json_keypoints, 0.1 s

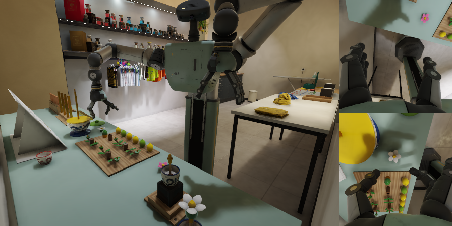R 410 -416 115, -5 0 -100, -100 6 5, 66, tips 0 -45 143, 23 102 129, 0 39 142, -23 102 129. L 400 296 306, 0 0 -100, 0 -100 0, 126, tips 0 76 145, 23 -74 147, 0 -74 147, -23 -74 147. Base. Camera 985 505 412, -78 -56 -27, -58 81 2
{"right": {"points": [415.6, -416.1, 234.8, 452.8, -419.0, 112.9, 367.2, -413.4, 116.9], "thumb": [0.0, -44.7, 142.9], "index": [23.0, 102.5, 129.1], "middle": [0.0, 38.9, 142.0], "ring": [-23.0, 102.2, 129.5]}, "left": {"points": [400.3, 296.0, 426.0, 400.2, 222.8, 306.2, 400.1, 368.9, 305.9], "thumb": [0.0, 75.7, 144.9], "index": [23.0, -74.1, 146.5], "middle": [0.0, -74.1, 146.5], "ring": [-23.0, -74.1, 146.5]}, "base": [0.0, 0.0, 0.000]}

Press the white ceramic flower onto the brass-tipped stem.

{"right": {"points": [410.2, -427.9, 198.6, 446.1, -427.1, 76.8, 362.9, -429.7, 80.7], "thumb": [0.0, -41.7, 141.9], "index": [23.0, 102.6, 130.0], "middle": [0.0, 37.9, 142.0], "ring": [-23.0, 103.2, 129.4]}, "left": {"points": [400.6, 295.4, 425.8, 400.6, 222.2, 305.9, 400.5, 368.3, 305.7]}}
